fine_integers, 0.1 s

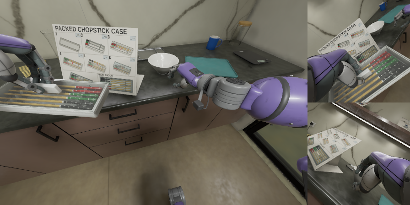R 517 -193 281, 62 18 -77, 73 22 64, 25, tips 15 26 124, 23 67 126, 7 66 125, -10 40 66. L 441 197 394, 0 0 -100, -92 39 0, 7, tips 16 -33 125, 21 -55 125, 5 -55 124, -12 -53 121. Base. Head -14 49. Camera 180 -17 555, 64 -16 -75, -25 -97 0
51659,-19253,28145,15600,21030,7647,2533,1524,2643,12407,2344,6710,12555,663,6642,12540,-975,3994,6639,44065,19685,39405,17296,-26189,53,695,1608,-3305,12460,2113,-5542,12497,462,-5456,12427,-1240,-5330,12145,0,0,0,-2502,8508

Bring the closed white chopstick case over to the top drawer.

51639,-19398,28131,15607,21027,7666,2498,1538,2637,12405,2340,6705,12556,662,6637,12543,-974,3997,6666,44040,19516,39521,17296,-26196,39,0,1755,-5036,11898,2037,-4442,12030,482,-4934,12156,-1250,-5258,12135,-248,2102,34,-2495,8508
